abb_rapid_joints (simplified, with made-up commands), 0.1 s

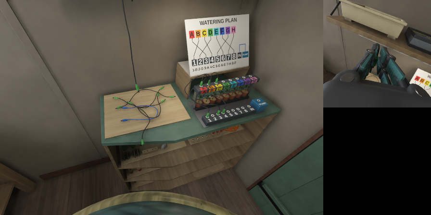R joints 133 27 86 116 61 44 78, 639 207 1488, 70 67 -26, 69 -72 -1, 10. Torso joints 668. Base. Camera 131 16 1520, 70 14 -70, 20 -98 0
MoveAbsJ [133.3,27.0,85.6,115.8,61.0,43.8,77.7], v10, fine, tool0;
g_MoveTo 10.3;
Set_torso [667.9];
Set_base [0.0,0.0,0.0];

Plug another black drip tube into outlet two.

g_MoveTo 0.0;
